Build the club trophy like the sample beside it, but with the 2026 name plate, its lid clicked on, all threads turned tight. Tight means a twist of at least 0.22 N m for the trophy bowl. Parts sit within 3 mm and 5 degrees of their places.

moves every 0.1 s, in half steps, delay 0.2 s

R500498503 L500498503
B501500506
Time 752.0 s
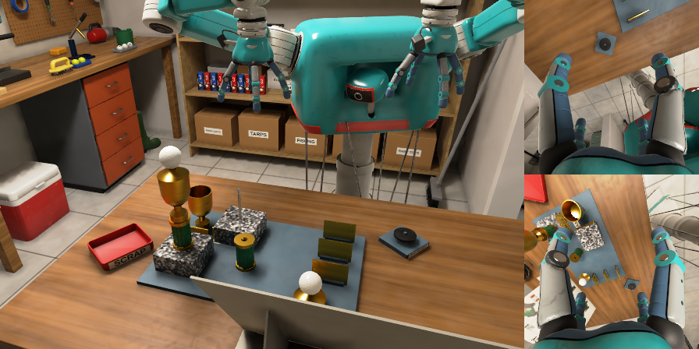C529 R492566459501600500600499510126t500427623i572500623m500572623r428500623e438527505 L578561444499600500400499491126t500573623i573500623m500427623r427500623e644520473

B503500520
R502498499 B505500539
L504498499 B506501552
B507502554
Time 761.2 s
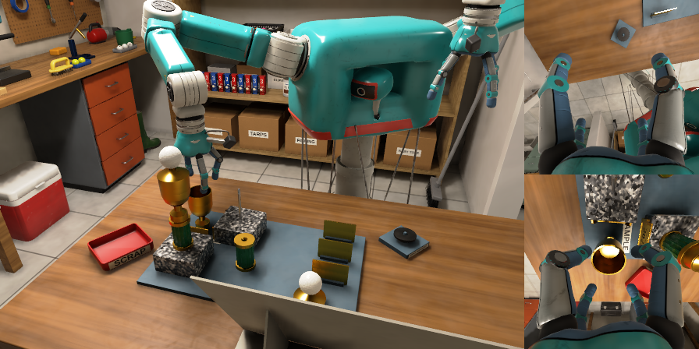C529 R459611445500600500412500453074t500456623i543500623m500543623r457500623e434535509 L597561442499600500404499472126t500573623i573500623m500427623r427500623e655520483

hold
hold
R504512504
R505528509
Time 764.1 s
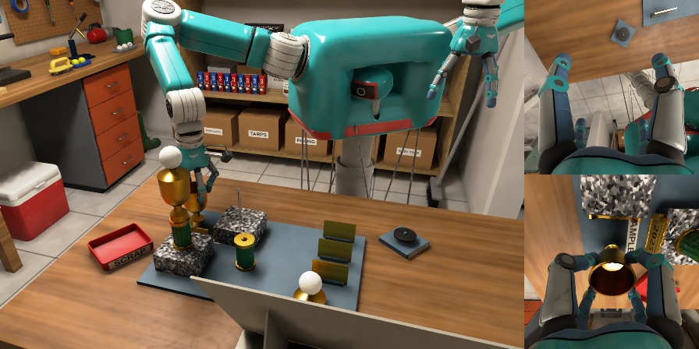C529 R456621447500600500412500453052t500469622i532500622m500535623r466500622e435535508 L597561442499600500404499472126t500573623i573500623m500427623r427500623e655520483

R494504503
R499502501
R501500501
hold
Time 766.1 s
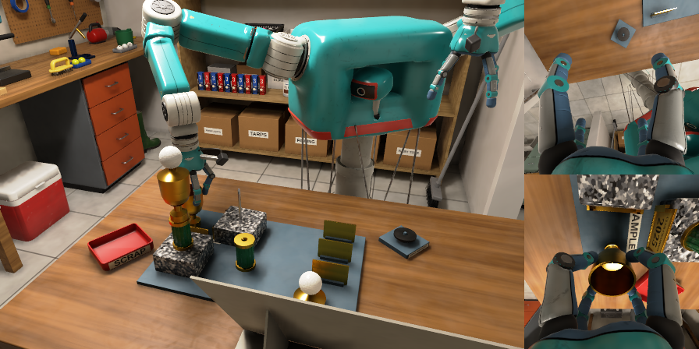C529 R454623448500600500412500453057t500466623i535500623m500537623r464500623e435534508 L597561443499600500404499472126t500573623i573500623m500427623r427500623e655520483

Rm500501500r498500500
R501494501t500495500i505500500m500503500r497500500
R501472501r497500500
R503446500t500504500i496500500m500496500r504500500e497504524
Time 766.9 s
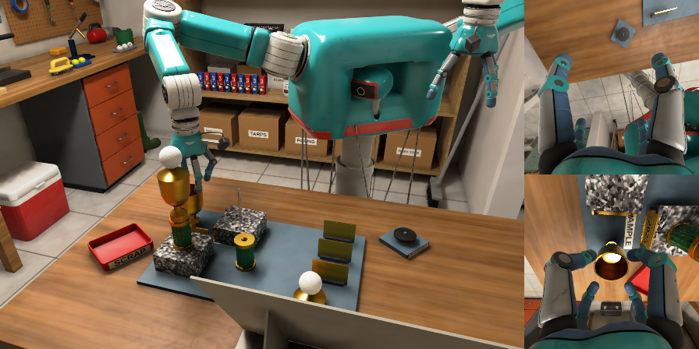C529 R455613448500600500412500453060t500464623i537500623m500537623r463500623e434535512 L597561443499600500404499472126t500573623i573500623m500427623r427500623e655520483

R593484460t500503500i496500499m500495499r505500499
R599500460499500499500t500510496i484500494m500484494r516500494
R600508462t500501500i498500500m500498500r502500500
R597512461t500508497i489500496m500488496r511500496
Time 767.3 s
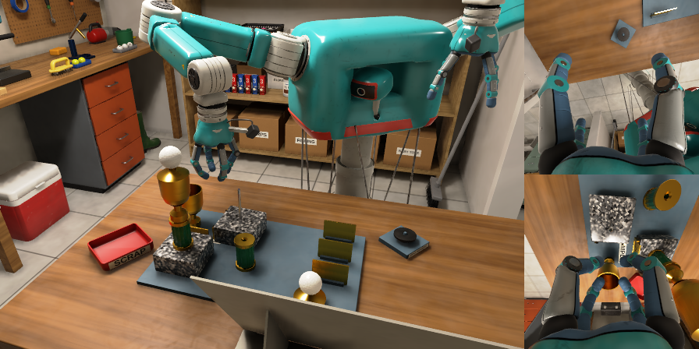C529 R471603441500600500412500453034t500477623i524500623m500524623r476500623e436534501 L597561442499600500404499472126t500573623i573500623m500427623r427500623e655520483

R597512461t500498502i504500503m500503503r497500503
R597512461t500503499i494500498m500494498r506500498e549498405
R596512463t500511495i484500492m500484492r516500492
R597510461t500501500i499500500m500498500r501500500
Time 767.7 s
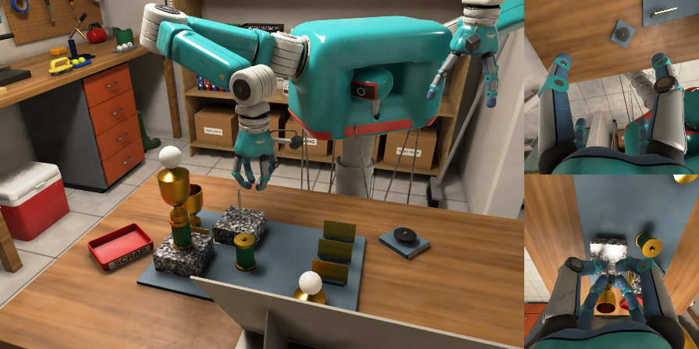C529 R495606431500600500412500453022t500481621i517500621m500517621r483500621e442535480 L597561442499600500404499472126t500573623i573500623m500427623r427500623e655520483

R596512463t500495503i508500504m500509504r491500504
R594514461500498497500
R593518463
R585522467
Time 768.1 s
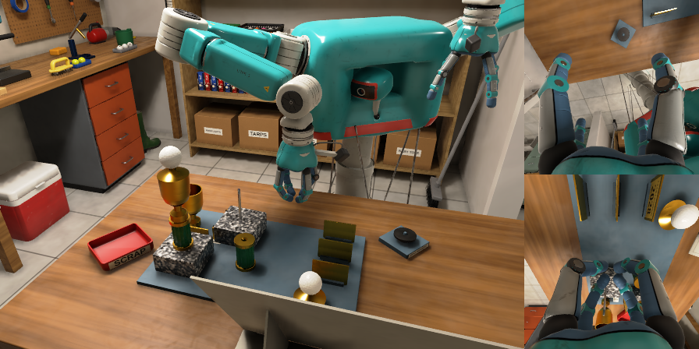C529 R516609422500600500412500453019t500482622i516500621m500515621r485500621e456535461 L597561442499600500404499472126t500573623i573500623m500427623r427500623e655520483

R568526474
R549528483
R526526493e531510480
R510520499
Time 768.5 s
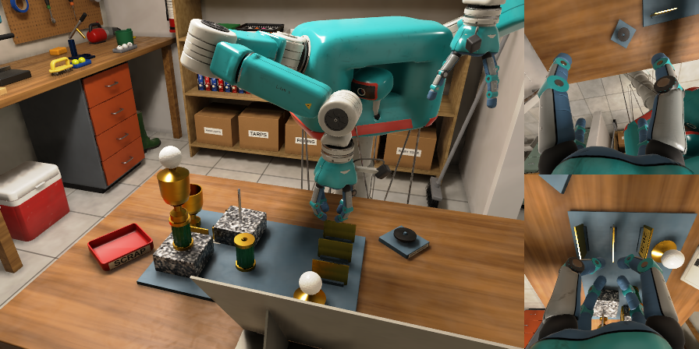C529 R533615415500600501412500452028t500479623i520500623m500521623r479500623e471539448 L597561442499600500404499472126t500573623i573500623m500427623r427500623e655520483

R500510500
R499506501
hold
hold
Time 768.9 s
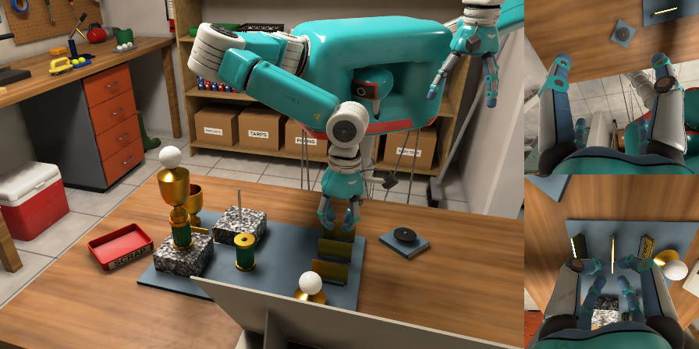C529 R535619414500600500412500452028t500479623i520500623m500521623r479500623e475541445 L597561442499600500404499472126t500573623i573500623m500427623r427500623e655520483

hold
hold
hold
R497496503
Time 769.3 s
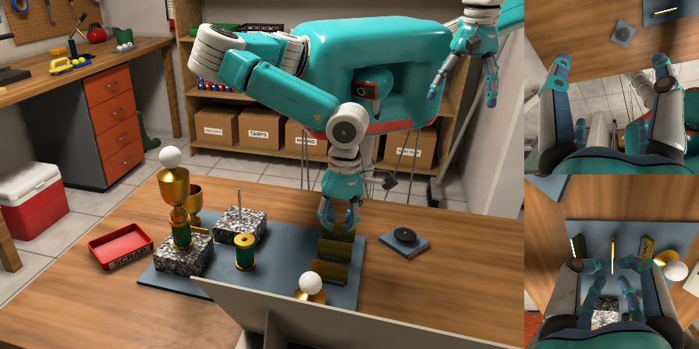C529 R535619414501600500412501452028t500479623i520500623m500521623r479500623e475541445 L597561442499600500404499472126t500573623i573500623m500427623r427500623e655520483

hold
hold
hold
R499514501499502501500
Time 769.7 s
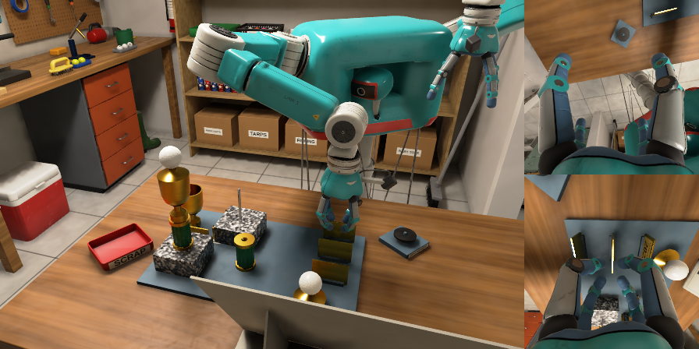C529 R535619414501600500412501452028t500479623i520500623m500521623r479500623e475541445 L597561442499600500404499472126t500573623i573500623m500427623r427500623e655520483

R499532501
R499542501500502500500
R499542501500502500500t500504500i497500500m500496500r504500500
R499534501t500503499i496500499m500496499r504500499
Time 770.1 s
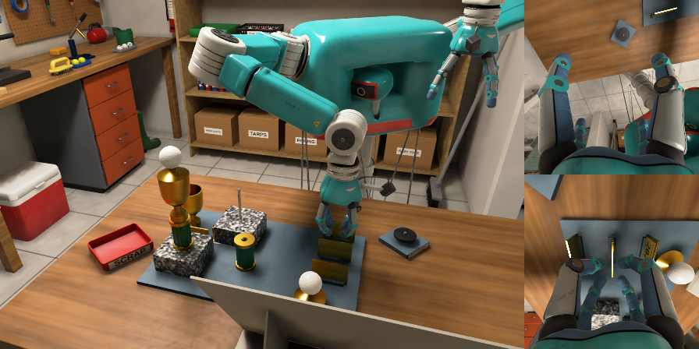C529 R535624414500600500412500453028t500479623i520500623m500521623r479500623e475543445 L597561442499600500404499472126t500573623i573500623m500427623r427500623e655520483

R500524503t500508497i488500495m500488495r512500495
R500510503t500501499i498500499m500497499r502500499
Rt500506497i492500496m500491496r508500496
Rt500498502i504500503m500504503r496500503
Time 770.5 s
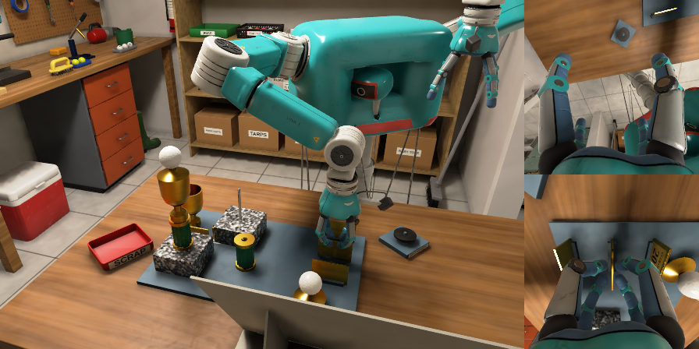C529 R535631414500600500411500454019t500484622i516500622m500516622r484500622e476547443 L597561442499600500404499472126t500573623i573500623m500427623r427500623e655520483

Rt500501500i499500500m500499500r501500500
Rt500498502i503500503m500503503r497500503
Rt500502502i499500502m500498502r501500502
hold
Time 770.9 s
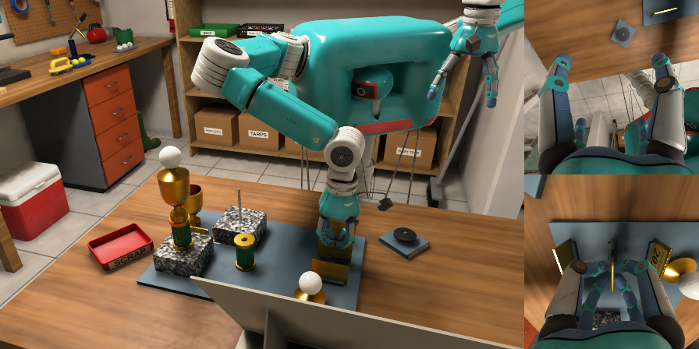C529 R535631414500600500411500454015t500485622i514500621m500513622r486500621e476547443 L597561442499600500404499472126t500573623i573500623m500427623r427500623e655520483

Rt500504500i496500500m500495500r504500500
Rt500506500i495500500m500494500r505500500
Rt500506500i495500500m500494500r505500500
Rt500505500i495500500m500498500r505500500
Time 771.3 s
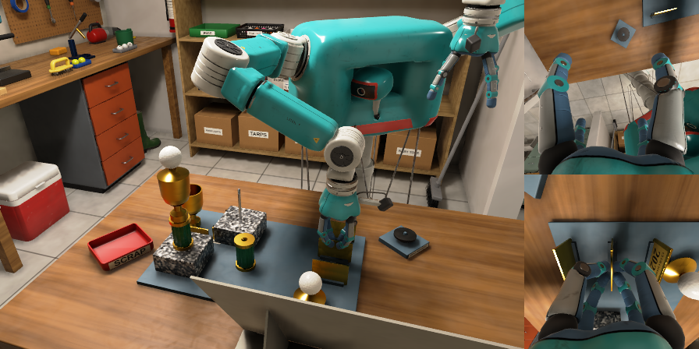C529 R535631414500600500411500454009t500488623i512500623m500511624r488500623e476547443 L597561442499600500404499472126t500573623i573500623m500427623r427500623e655520483

Rt500503498i497500498m500495497r504500498
Rt500509494i488500492m500485491r512500492
Rt500515490i480500486m500477484r520500486
Rt500517489i477500484m500474482r523500484
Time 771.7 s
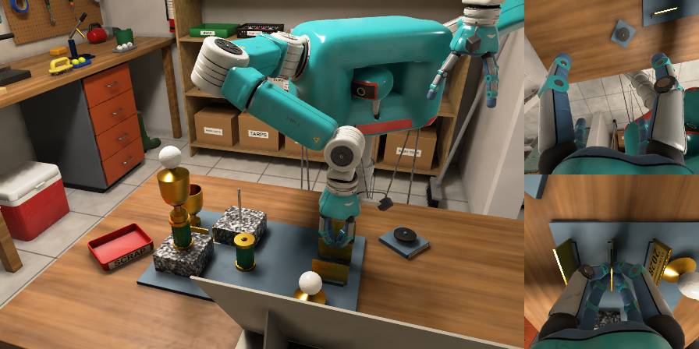C529 R535631414500600500411500454005t500491624i509500623m500509624r491500624e476547443 L597561442499600500404499472126t500573623i573500623m500427623r427500623e655520483

R496486504m500476483r522500485
R487464506500498500500
R469446514500490500500
R451438523500480500500
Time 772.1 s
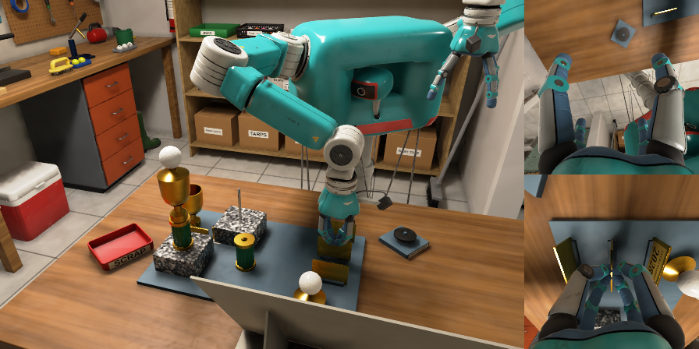C529 R534630414500600500411500454001t500493623i508500622m500507623r492500622e476547444 L597561442499600500404499472126t500573623i573500623m500427623r427500623e655520483

R440440526500472500500
R439448525500466500500
R442456525501464501500
R442458525501462501500
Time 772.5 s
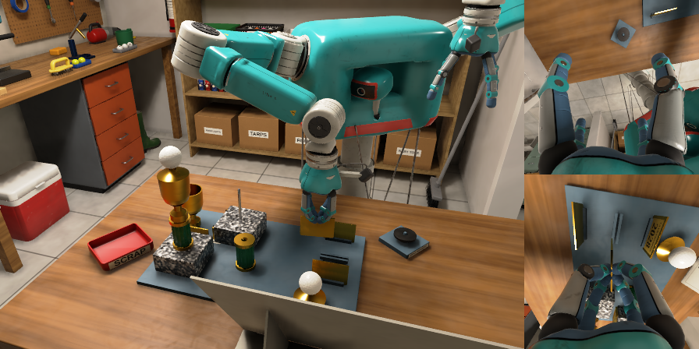C529 R523618419500600499420500440001t500493623i508500622m500507623r492500622e466540451 L597561442499600500404499472126t500573623i573500623m500427623r427500623e655520483

R445460525500462500500
R443460524500464500500
R442458525500464500500
R442458525501464501500
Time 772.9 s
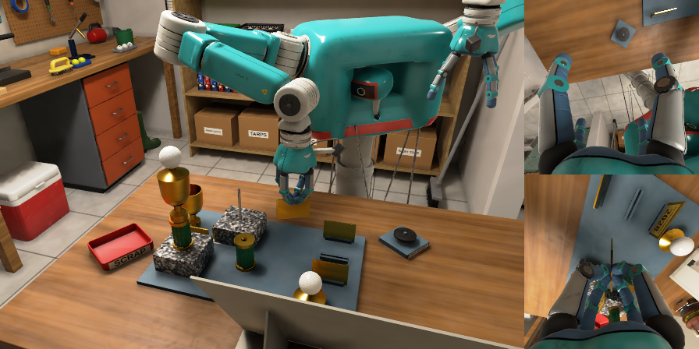C529 R511609424500600499440499420001t500493623i508500622m500507623r492500622e455536461 L597561442499600500404499472126t500573623i573500623m500427623r427500623e655520483

R443460524501464501500
R445460525503464500500
R445460525501462499500
R443460524500462500500
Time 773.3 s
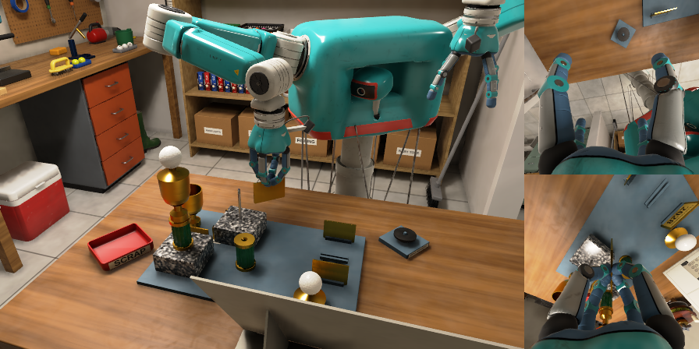C529 R499601429500600500464499407001t500493623i508500622m500507623r492500622e446534474 L597561442499600500404499472126t500573623i573500623m500427623r427500623e655520483

R440462526501464501500
R439464528501464501500
R439476525500462500500
R438492526500462500500
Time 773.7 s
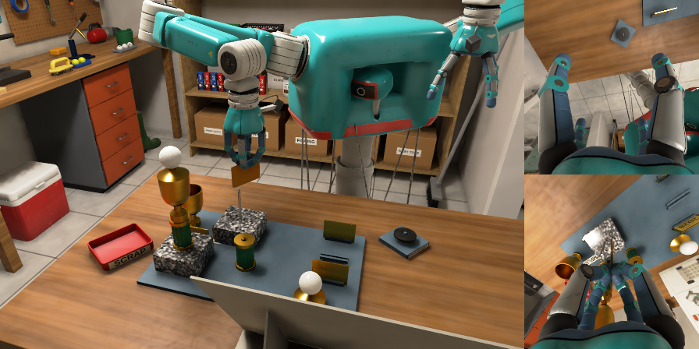C529 R488594434500600500488500401001t500493623i508500622m500507623r492500622e440533487 L597561442499600500404499472126t500573623i573500623m500427623r427500623e655520483

R445516525501464501500
R458542519501462501500
R475562511500464500500e495510512
R488576508500468500500
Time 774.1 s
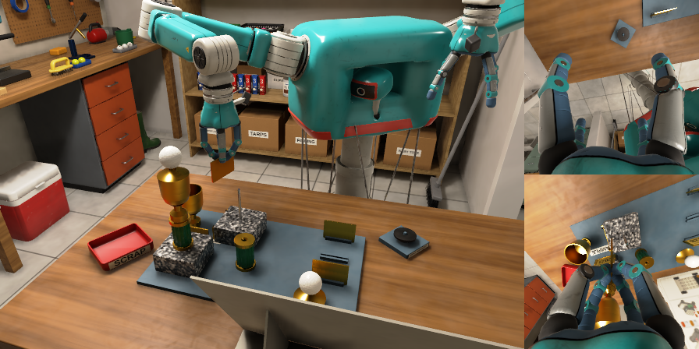C529 R474595440500600500519500402001t500493623i508500622m500507623r492500622e436533500 L597561443499600500404499472126t500573623i573500623m500427623r427500623e655520483

R496576504500474500500
R497568503500484500500
R499550501500494500500
R500530503
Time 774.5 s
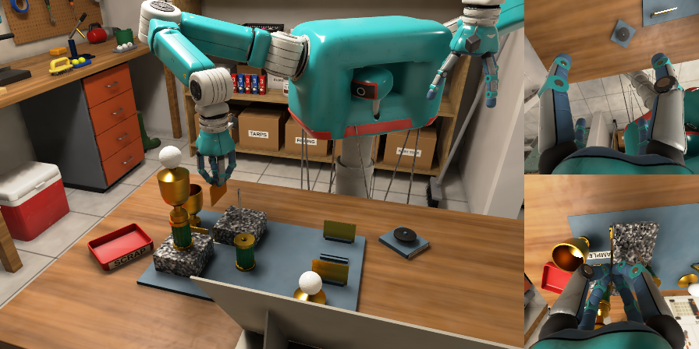C529 R471611441500600500540500408001t500493623i508500622m500507623r492500622e436535500 L597561442499600500404499472126t500573623i573500623m500427623r427500623e655520483

R500516503
R501508501
R500502500
hold
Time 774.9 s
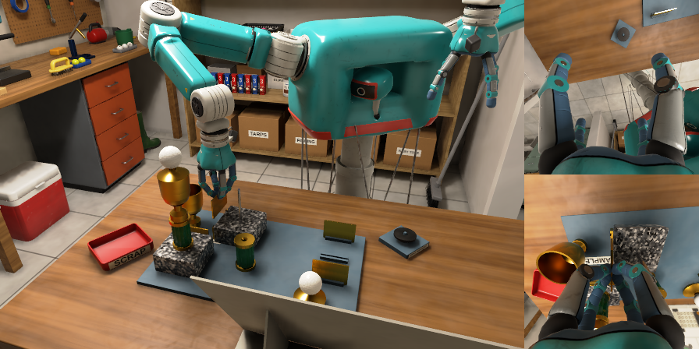C529 R471618441500600500541500409001t500493623i508500622m500507623r492500622e436535497 L597561442499600500404499472126t500573623i573500623m500427623r427500623e655520483

hold
hold
R500500503i479501486r521501486
R500504503
R501508504497498500500
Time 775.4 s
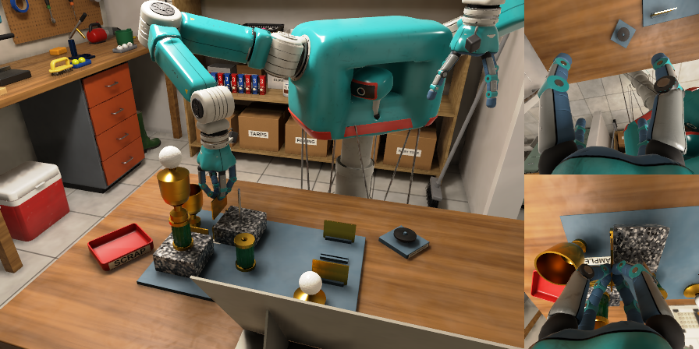C529 R471618441500600500541500409001t500493623i508500622m500507623r492500622e436535496 L597561442499600500404499472126t500573623i573500623m500427623r427500623e655520483

R501508504
R501508504
R501508504
R500508503
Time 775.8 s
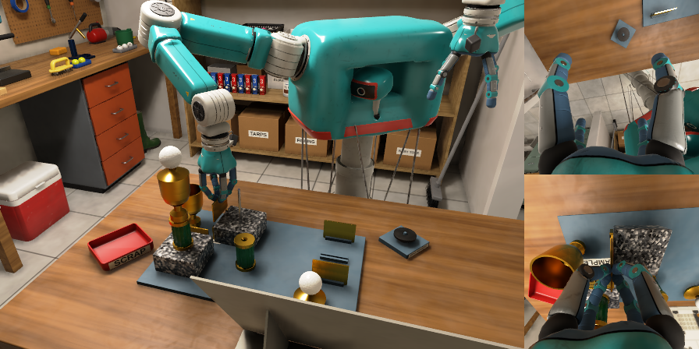C529 R471620441500600499542499409001t500493623i508500622m500507623r492500622e436535496 L597561442499600500404499472126t500573623i573500623m500427623r427500623e655520483

R501508501
R500508500
R499508501
R499508501
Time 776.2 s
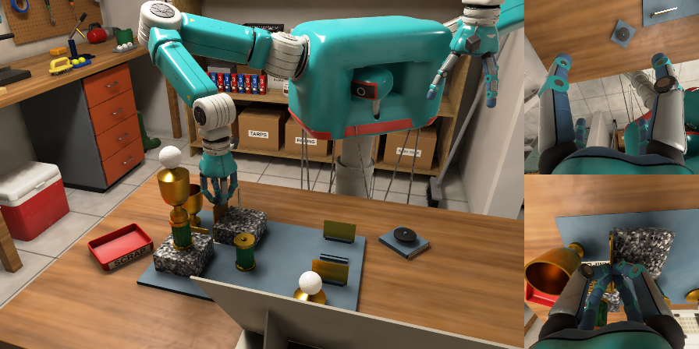C529 R472623442500600499542499409001t500493623i508500622m500507623r492500622e436535495 L597561442499600500404499472126t500573623i573500623m500427623r427500623e655520483

R500510503
R501510501
R501508501
R499508501
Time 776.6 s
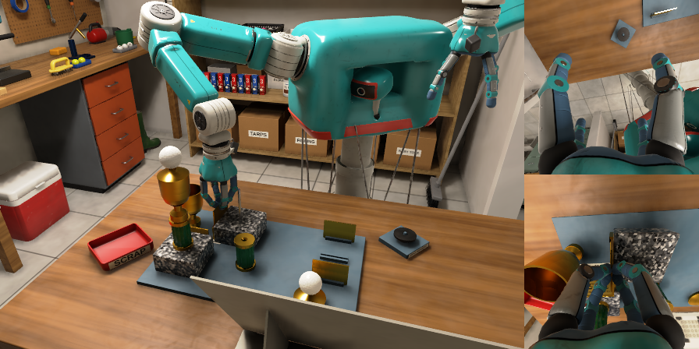C529 R472625442500600499542499409001t500493623i508500622m500507623r492500622e437536494 L597561442499600500404499472126t500573623i573500623m500427623r427500623e655520483

R499508501
R499508501
R501508501
R501508501
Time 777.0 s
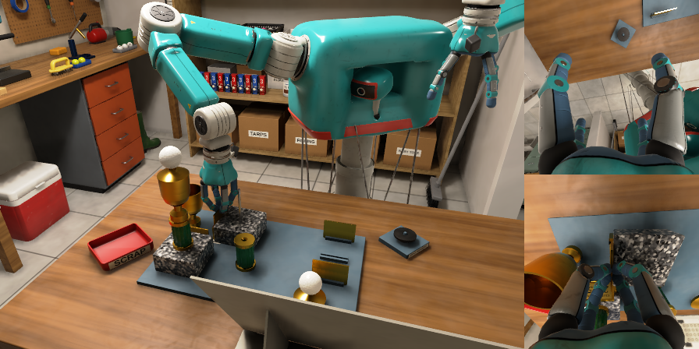C529 R472628442500600499541499409001t500493623i508500622m500507623r492500622e437536493 L597561442499600500404499472126t500573623i573500623m500427623r427500623e655520483

R500506503
hold
hold
hold
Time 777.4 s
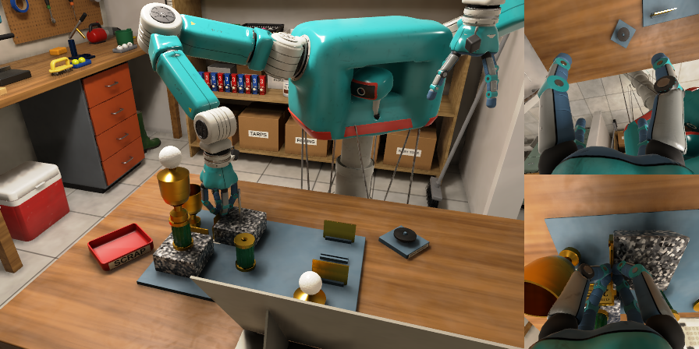C529 R472630442499600499541499409001t500493623i508500622m500507623r492500622e437537491 L597561442499600500404499472126t500573623i573500623m500427623r427500623e655520483

hold
Rt500512493i485501491m501482489r515501491
Rt500503498i495500498m500495497r505500498
Rt500499500i501500500m500501500r499500500
Rt500498500i502500500m500502500r498500500
Rt500497499i503500499m500503499r497500499
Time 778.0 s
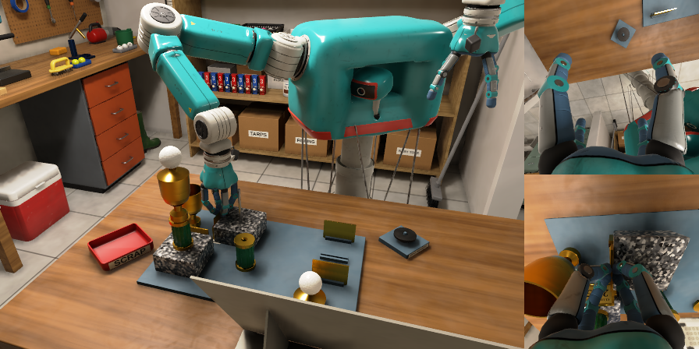C529 R472630442499600499541499409002t500492623i508500622m500508623r492500623e437537491 L597561442499600500404499472126t500573623i573500623m500427623r427500623e655520483

Rt500496499i504500499m500504499r496500499
hold
R500498500t500498500
R500492500499498499500t500494501i505500501m500506501r494500501
R500470500t500486501i514500501m500514501r486500501
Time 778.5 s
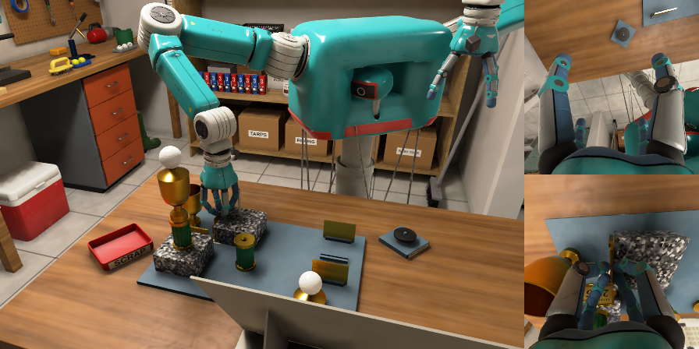C529 R472630442499600499541499409011t500487622i512500622m500512622r488500622e437536491 L597561442499600500404499472126t500573623i573500623m500427623r427500623e655520483

R500442500500496500500t500479500i521500501m500522500r479500501
R502418493501488501500t500482500i519500501m500519500r481500501
R508408482501480501500i513500500r487500500
R521416460500478500500
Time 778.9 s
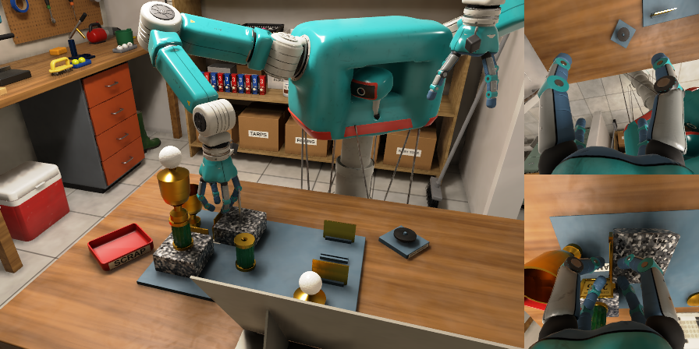C529 R472626441500600498543498410029t500478623i520500623m500520623r480500623e436535495 L597561442499600500404499472126t500573623i573500623m500427623r427500623e655520483

R530438438500478500500i503500500
R540476421500476500500
R545508412501476499500
R541528417503478500500e544506405
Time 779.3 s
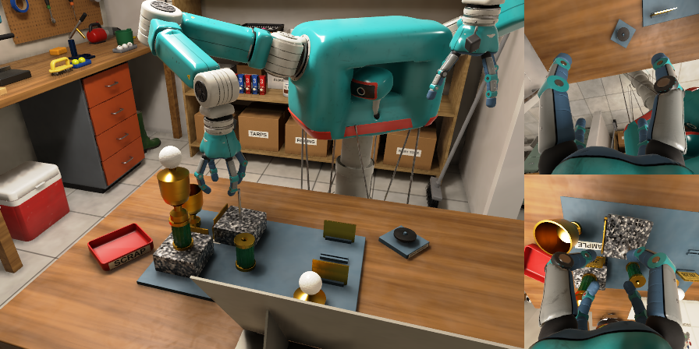C529 R476607434500600499557499418059t500463623i536500623m500536623r464500623e438534492 L597561443499600500404499472126t500573623i573500623m500427623r427500623e655520483

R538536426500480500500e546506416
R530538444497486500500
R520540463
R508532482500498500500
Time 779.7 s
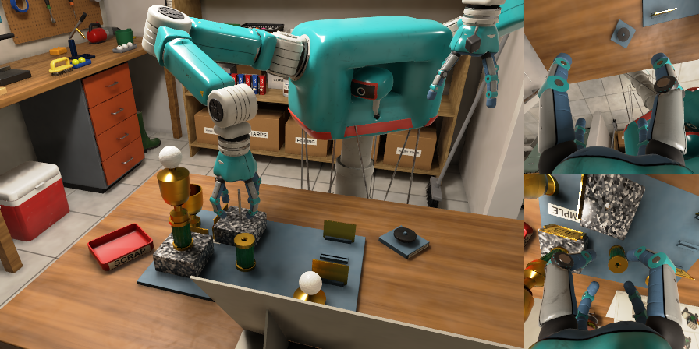C529 R485611415500600500570500428059t500463623i537500623m500536623r463500623e446536472 L597561442499600500404499472126t500573623i573500623m500427623r427500623e655520483

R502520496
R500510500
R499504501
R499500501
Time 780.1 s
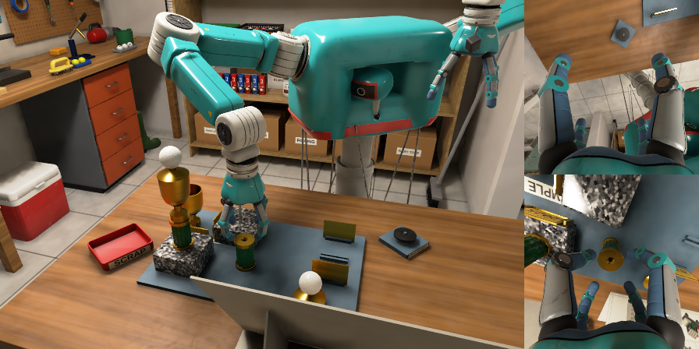C529 R487619410500600500572500431059t500463623i537500623m500536623r463500623e450538466 L597561442499600500404499472126t500573623i573500623m500427623r427500623e655520483

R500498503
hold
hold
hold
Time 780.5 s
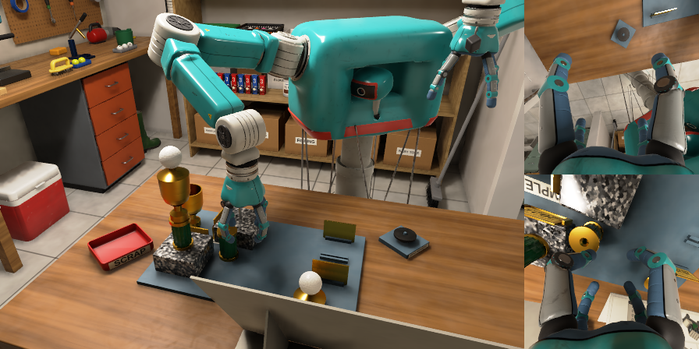C529 R487620410500600500572500431059t500463623i537500623m500536623r463500623e450539465 L597561442499600500404499472126t500573623i573500623m500427623r427500623e655520483

hold
R482492516500506500500i499500500m500499500
R463488531500514500500t500505499i492500499m500492499r507500499
R454490539500516500500t500502500i498500500m500498500r502500500
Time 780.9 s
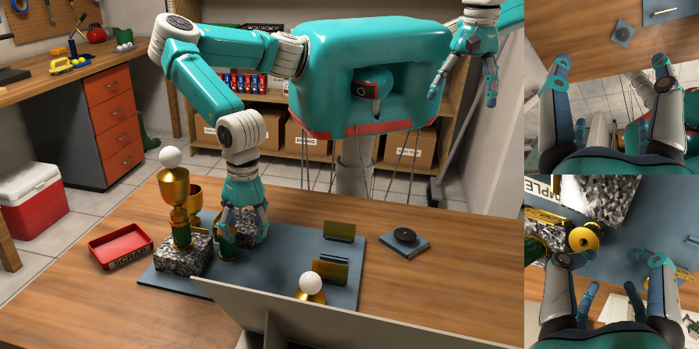C529 R487620410500600500572500430059t500463623i537500623m500536623r463500623e450539465 L597561442499600500404499472126t500573623i573500623m500427623r427500623e655520483

R455496537500514500500t500506499i491500498m500492498r509500499
R472504525500508500500t500500501i502500500m500502500r499500500
R488510511
R496508504r497500501
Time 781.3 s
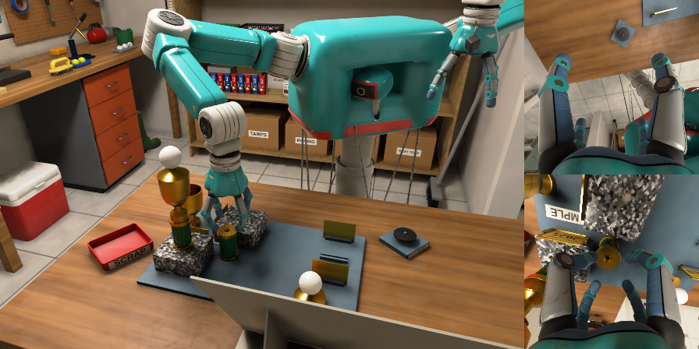C529 R478619417500600500564500423049t500468623i530500622m500531622r469500622e445537474 L597561443499600500404499472126t500573623i573500623m500427623r427500623e655520483

R497504503t500499500
hold
hold
hold
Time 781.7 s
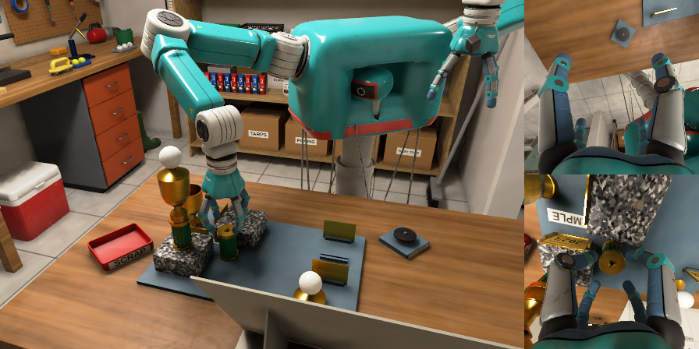C529 R477621418500600500564500423054t500466624i534500623m500534623r466500623e444538475 L597561442499600500404499472126t500573623i573500623m500427623r427500623e655520483

R501510504
R503522506
R500530506
R500528503t500502500i498500500m500498500r502500500
R500522503t500506499i493500499m500493499r508500498
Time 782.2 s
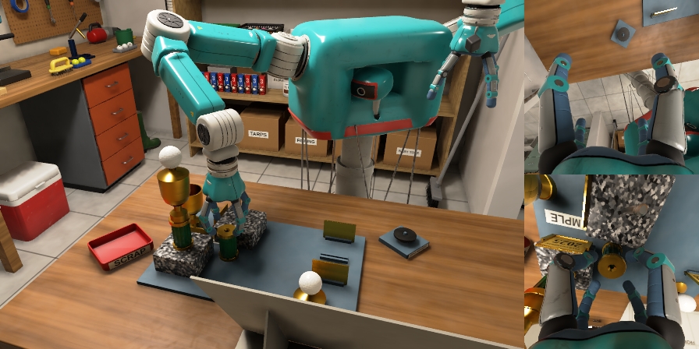C529 R477623419500600500564500423055t500466623i534500623m500534623r466500623e444539475 L597561442499600500404499472126t500573623i573500623m500427623r427500623e655520483

R501514501t500502500i498500501m500498501r502500500
R499508501t500506498i492500498m500492498r509500498
Rt500499501i501500501m500502501r498500501
Rt500498500
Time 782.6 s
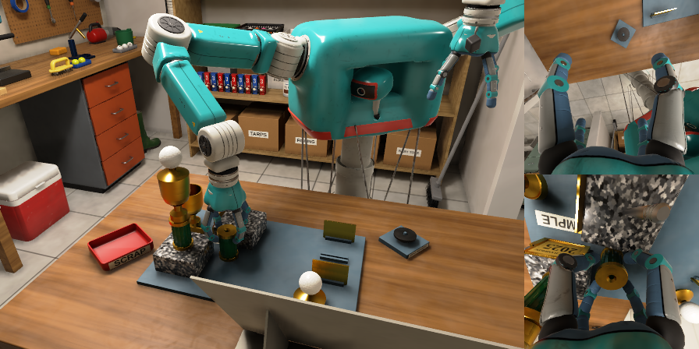C529 R477628419500600500564500423048t500469623i531500623m500531622r470500623e445540473 L597561442499600500404499472126t500573623i573500623m500427623r427500623e655520483

R501496501t500502501i498500501m500498501r502500501
Rt500511500i490500500m500490500r506500500
Rt500502499i496500499m500496499r504500499
Rt500509497i486500495m500486495r514500495
